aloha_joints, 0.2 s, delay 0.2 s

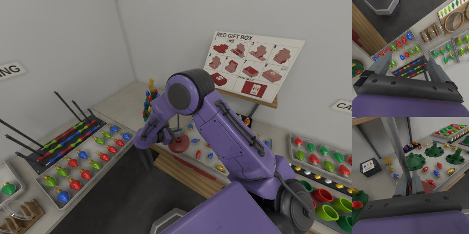R joints 127 -12 24 101 -31 -109 15, 450 -243 195, 2 -93 -37, -100 -2 1, 14. L joints 168 44 16 89 -9 -110 34, 477 400 424, 0 0 -100, 21 98 0, 94. Torso joints 751. Base. Head -28 46. Camera 123 -38 708, 61 -32 -72, -47 -88 0
[2.931, 0.767, 0.280, 1.545, -0.165, -1.920, 0.593, 1.00, 2.221, -0.211, 0.416, 1.765, -0.545, -1.896, 0.263, 0.15, 0.751, 0.000, 0.000, 0.000, -0.487, 0.803]

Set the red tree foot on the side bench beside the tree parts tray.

[2.937, 0.770, 0.277, 1.549, -0.166, -1.920, 0.594, 1.00, 2.137, -0.176, 0.454, 1.722, -0.945, -1.809, 0.141, 0.00, 0.751, 0.000, 0.000, 0.000, -0.487, 0.800]
